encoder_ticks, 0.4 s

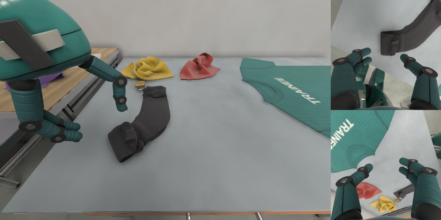R joints 68 86 -54 109 97 -91 -105, 411 -361 360, 0 1 -100, -82 58 1, 60, tips 0 -39 146, 12 38 147, -12 38 147. L joints 98 58 -97 131 -98 62 37, 329 106 265, 6 -11 -99, 55 -82 12, 65, tips 0 42 145, 12 -41 146, -12 -40 146. Torso joints 486. Base. Head -3 43. Camera 191 -4 404, 73 -4 -68, -5 -100 0
2827,3031,1438,3286,3157,1012,849,60,0,-39,146,12,38,147,-12,38,147,3165,2710,949,3534,937,2753,2474,65,0,42,145,12,-41,146,-12,-40,146,486,0,0,2048,2016,2537

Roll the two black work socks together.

2827,3030,1438,3286,3157,1012,849,60,0,-39,146,12,38,147,-12,38,147,3086,2742,939,3575,759,2679,2539,66,0,42,145,12,-41,146,-12,-41,146,486,0,0,2048,2016,2537
